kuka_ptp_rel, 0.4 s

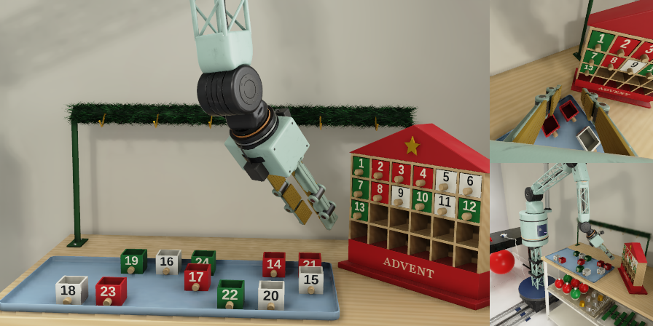R joints 5 60 113 122 38 8, 874 111 125, 46 49 -74, 73 -68 1, 54. Torso joints 341. Base. Camera 796 -1362 448, -4 99 -15, 100 4 1

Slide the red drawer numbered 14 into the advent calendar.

PTP_REL {A1 4.54, A2 0.96, A3 -3.99, A4 -23.83, A5 1.97, A6 5.87}
